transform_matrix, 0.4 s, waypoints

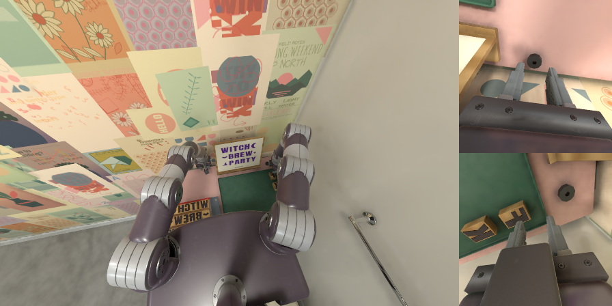R 462 -417 64, 12 -12 -99, 97 -17 14, 38. L 562 41 66, 13 0 -99, 3 100 1, 38. Base. Head -12 54. Camera 16 -17 973, 57 -12 -82, -20 -98 0
right matrix: 0.187 0.975 0.120 0.462 0.978 -0.173 -0.119 -0.417 -0.096 0.140 -0.986 0.064; gripper: 0.038
left matrix: -0.991 0.033 0.133 0.562 0.034 0.999 0.003 0.041 -0.133 0.007 -0.991 0.066; gripper: 0.038
base: 0.000 0.000 0.000
head: -0.202 0.950

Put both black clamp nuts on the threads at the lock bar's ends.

right matrix: 0.181 0.983 0.004 0.541 0.983 -0.181 0.000 -0.410 0.001 0.003 -1.000 0.063
left matrix: -0.991 0.033 0.133 0.561 0.034 0.999 0.003 0.042 -0.133 0.007 -0.991 0.067
